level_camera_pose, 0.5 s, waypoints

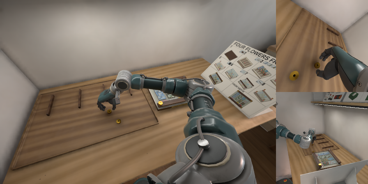R -167 510 361, 0 100 -1, -100 0 5, 39, tips 15 19 124, 24 74 125, 6 74 125, -10 40 66, -22 39 60. Base. Head -38 46. Camera 559, 0 72 69, 100 0 0
R458627340500600499400500505039t500500500i500500500m500500500r500500500l500500500 B500500500 E500500

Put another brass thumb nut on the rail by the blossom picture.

R458632340500600499400500506040t500499500
